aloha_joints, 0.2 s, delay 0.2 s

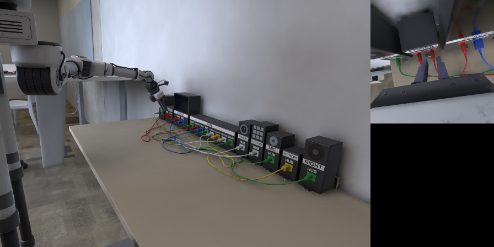R joints -67 95 102 65 -103 -50 5, 880 377 100, 52 0 -85, 0 -100 0, 21. Torso joints 613. Base. Camera 215 -871 380, 53 81 -25, 84 -54 4
[-1.177, 1.667, 1.787, 1.135, -1.797, -0.868, 0.088, 0.20, 0.613, 0.000, 0.000, 0.000]

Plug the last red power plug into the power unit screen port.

[-1.397, 1.791, 1.737, 1.427, -1.821, -0.894, 0.009, 0.20, 0.613, 0.000, 0.000, 0.000]
